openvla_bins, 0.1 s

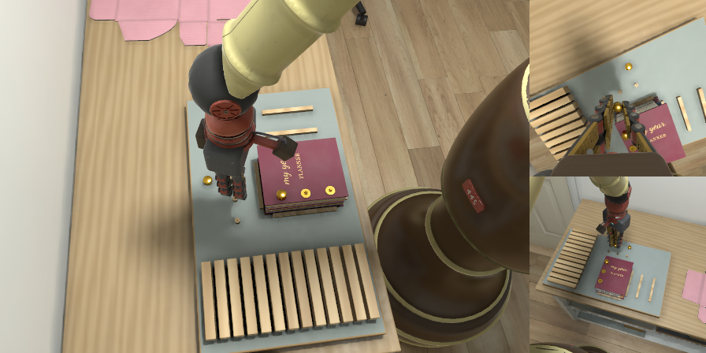R -50 11 738, -2 43 90, 25 -87 42, 16. Base. Camera 1555, 1 -42 -91

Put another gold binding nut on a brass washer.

137 129 128 128 122 115 20 128 128 128
